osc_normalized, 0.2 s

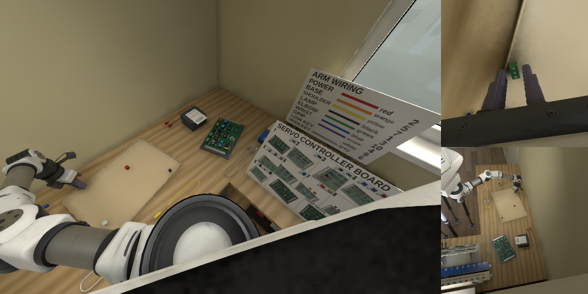R 642 540 37, 0 0 -100, -32 -95 0, 24. Base. Head -15 55. Camera 240 -19 688, 56 -15 -82, -26 -97 0

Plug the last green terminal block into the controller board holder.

[-0.003, 0.004, -0.026, 0.000, 0.000, 0.000, 0.57, 0.000, 0.000, 0.000, 0.000, 0.000]
